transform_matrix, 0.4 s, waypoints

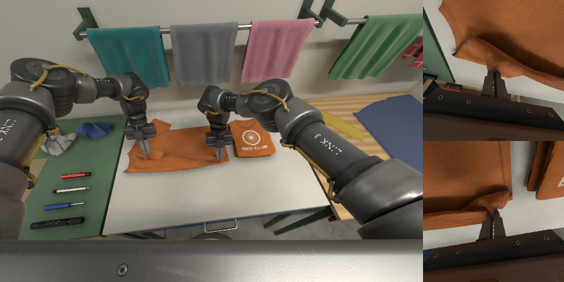R 501 -35 907, -38 -5 -92, 13 -99 0, 4. L 508 283 943, -44 -6 -89, 13 -99 0, 4. Base. Head 0 54. Camera 123 0 1558, 58 0 -81, 0 -100 0
right matrix: 0.917 0.130 -0.378 0.501 0.122 -0.992 -0.045 -0.035 -0.380 -0.005 -0.925 0.907; gripper: 0.004
left matrix: 0.887 0.134 -0.443 0.508 0.119 -0.991 -0.062 0.283 -0.447 0.002 -0.895 0.943; gripper: 0.004
base: 0.000 0.000 0.000
head: 0.000 0.950

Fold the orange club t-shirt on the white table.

right matrix: 0.896 0.131 -0.425 0.511 0.120 -0.991 -0.054 -0.037 -0.428 -0.003 -0.904 0.898; gripper: 0.001
left matrix: 0.849 0.135 -0.511 0.525 0.118 -0.991 -0.067 0.286 -0.515 -0.003 -0.857 0.916; gripper: 0.002
